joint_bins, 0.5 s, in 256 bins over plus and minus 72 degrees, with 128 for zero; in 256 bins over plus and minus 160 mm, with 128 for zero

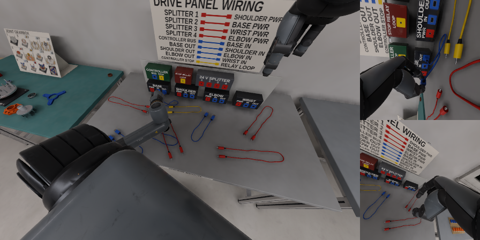R joints 117 55 -66 102 -89 96 -106, 437 26 444, 0 0 -100, 100 0 0, 16, tips 17 24 124, 26 69 125, 6 44 75, -13 40 67. L joints -20 36 -10 119 -38 -71 32, 443 470 74, 3 76 -65, -94 -19 -27, 1, tips 14 -34 123, 25 -59 124, 6 -45 63, -14 -42 56. Torso joints 688. Base. Head 35 54. Camera 110 42 583, 49 34 -80, 58 -82 0

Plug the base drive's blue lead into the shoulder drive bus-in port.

128 128 128 128 128 128 128 43 128 128 128 128 128 128 128 128 128 128 128 128 112 153 127 135 137 192 126 0 128 127 128 128 130 128 128 128 128 128 128 128 129 128 128 128 128 128
